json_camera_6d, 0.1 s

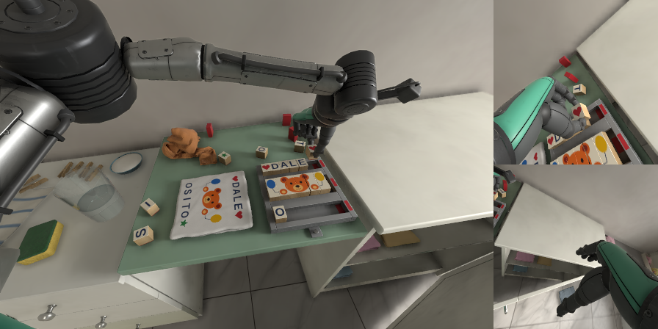R 456 1 47, 7 72 69, 24 -69 69, 96, tips 15 -12 123, 21 106 124, 4 106 125, -13 107 122, -28 104 102. L 168 -43 456, 8 71 70, 7 69 -72, 14, tips 15 -27 124, 15 -66 126, 7 -45 63, -10 -42 56, -22 -42 51. Base. Head 15 28. Camera 378, -7 -72 -69
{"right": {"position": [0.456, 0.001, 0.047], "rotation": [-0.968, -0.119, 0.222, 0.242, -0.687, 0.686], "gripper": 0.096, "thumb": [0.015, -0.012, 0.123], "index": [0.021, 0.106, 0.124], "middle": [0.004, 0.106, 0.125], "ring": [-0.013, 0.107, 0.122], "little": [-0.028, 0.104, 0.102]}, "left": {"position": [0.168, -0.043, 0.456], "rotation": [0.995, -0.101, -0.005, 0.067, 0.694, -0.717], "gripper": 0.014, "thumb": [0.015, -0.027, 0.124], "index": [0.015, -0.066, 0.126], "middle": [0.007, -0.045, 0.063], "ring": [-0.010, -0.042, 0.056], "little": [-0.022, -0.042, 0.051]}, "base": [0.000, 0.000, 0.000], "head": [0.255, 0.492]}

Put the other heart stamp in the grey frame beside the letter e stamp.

{"right": {"position": [0.455, 0.001, 0.047], "rotation": [-0.968, -0.119, 0.222, 0.242, -0.687, 0.685], "gripper": 0.096, "thumb": [0.015, -0.012, 0.123], "index": [0.021, 0.106, 0.124], "middle": [0.004, 0.106, 0.125], "ring": [-0.013, 0.107, 0.122], "little": [-0.028, 0.104, 0.102]}, "left": {"position": [0.170, -0.035, 0.462], "rotation": [0.989, -0.143, 0.039, 0.128, 0.686, -0.716], "gripper": 0.000, "thumb": [0.016, -0.041, 0.120], "index": [0.017, -0.051, 0.121], "middle": [0.007, -0.045, 0.063], "ring": [-0.010, -0.042, 0.056], "little": [-0.022, -0.042, 0.051]}, "base": [0.000, 0.000, 0.000], "head": [0.254, 0.492]}
